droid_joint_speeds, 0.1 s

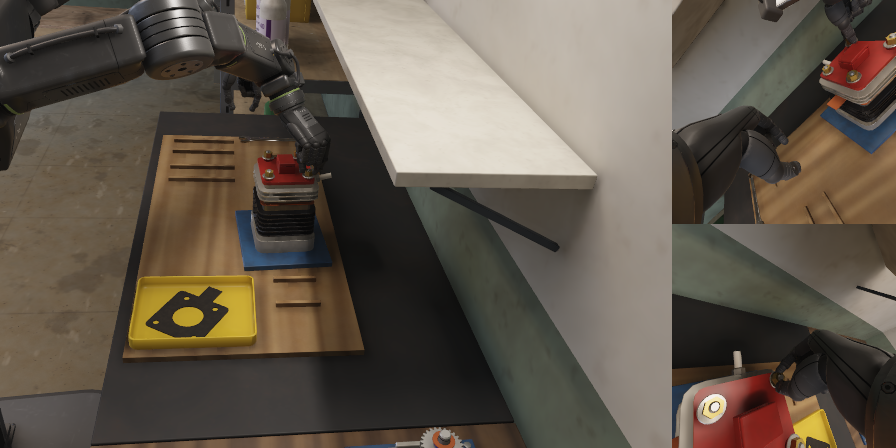R joints 111 2 -126 74 86 -78 117, 607 -42 196, -1 1 -100, 68 -73 -1, 0, tips 5 29 104, 15 48 105, 6 37 54, -8 34 49, -18 33 44. L joints 121 54 -125 123 65 -55 70, 505 185 223, 0 0 -100, -99 15 0, 16, tips 13 -19 104, 13 -60 105, 6 -37 62, -8 -34 55, -18 -33 50. Torso joints 780. Base. Camera 370 -1063 751, 24 81 -54, 97 -22 10

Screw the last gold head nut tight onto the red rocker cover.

[0.07, -0.22, -0.26, -0.21, 0.34, -0.01, 0.22, 1.00, 0.018, 0.002, -0.004, 0.001, 0.009, -0.002, 0.000, 0.000, 0.000, 0.000, 0.000, 0.000, 0.000, 0.000, 0.000, -0.01, 0.00, -0.01, 0.01, -0.03, 0.00, 0.02, 0.80, 0.000, 0.000, 0.000, 0.000, 0.000, 0.000, 0.000, 0.000, 0.000, 0.000, 0.000, 0.000, 0.000, 0.000, 0.000, 0.008, 0.000, 0.000, 0.00]
